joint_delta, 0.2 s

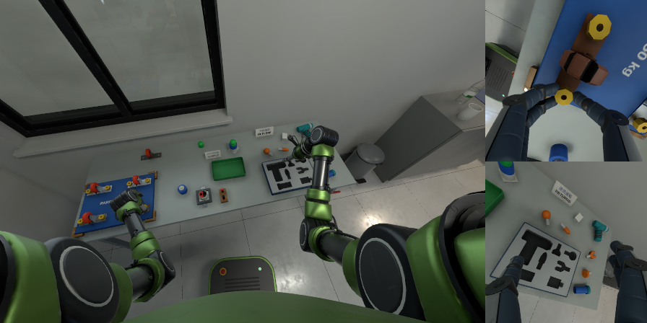R joints 14 13 100 26 -108 33, 620 -295 270, 63 -7 -78, 53 -70 48, 126, tips 0 -75 146, 12 74 147, -12 74 147. L joints 37 3 78 7 -42 169, 456 497 55, 0 0 -100, 87 50 0, 19, tips 0 17 145, 12 -18 146, -12 -19 147. Torso joints 796. Base. Camera 104 -4 988, 54 -3 -84, -6 -100 0

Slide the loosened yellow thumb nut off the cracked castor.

L507520478580484374485t500490496i500507498m500510497 B500500500
